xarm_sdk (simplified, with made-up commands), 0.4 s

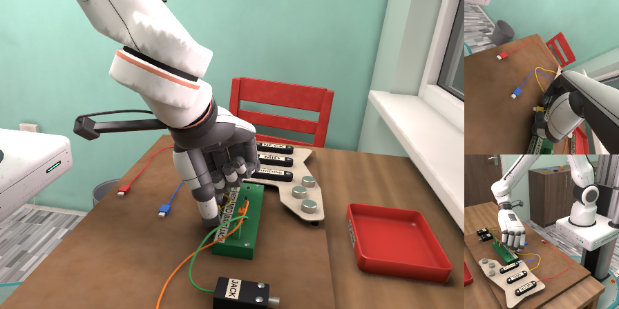R 541 -8 785, 28 2 -96, -5 100 1, 9, tips 24 44 155, 25 88 156, 9 62 105, -14 57 94, -30 55 84. Base. Camera 621 -515 1106, -12 91 -40, 99 15 6
arm.set_servo_cartesian([541.4, -8.2, 784.5, 179.6, 16.3, -177.0])
arm.set_gripper_position(59)
arm.move_thumb(24.0, 44.1, 155.4)
arm.move_index(24.9, 87.7, 156.2)
arm.move_middle(9.1, 62.1, 105.3)
arm.move_ring(-13.8, 56.8, 94.0)
arm.move_little(-30.5, 55.4, 84.4)
base.move(0.0, 0.0, 0.0)

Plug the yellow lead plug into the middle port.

arm.set_servo_cartesian([541.5, -8.0, 784.8, 179.6, 16.3, -176.9])
arm.set_gripper_position(24)
arm.move_thumb(24.7, 49.8, 154.5)
arm.move_index(25.9, 83.7, 156.2)
arm.move_middle(9.0, 61.9, 105.1)
arm.move_ring(-14.0, 57.2, 93.5)
arm.move_little(-30.0, 55.6, 84.2)
base.move(-0.3, 0.0, 0.0)
